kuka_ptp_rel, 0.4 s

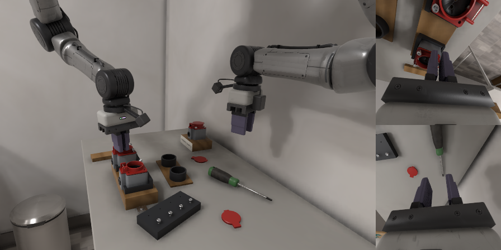R joints -6 39 -39 122 25 -90 -21, 261 -222 184, 0 0 -100, 94 -34 0, 30. L joints 40 28 -120 114 21 -71 -8, 160 92 115, 4 -4 -100, -87 50 -5, 7. Torso joints 629. Base. Camera -353 -271 372, 91 30 -30, 33 -94 4

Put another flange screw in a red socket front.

L: PTP_REL {A1 -0.48, A2 -0.26, A3 -0.03, A4 -1.46, A5 -0.24, A6 1.01, A7 -0.25}
L: GRIP(0.0)
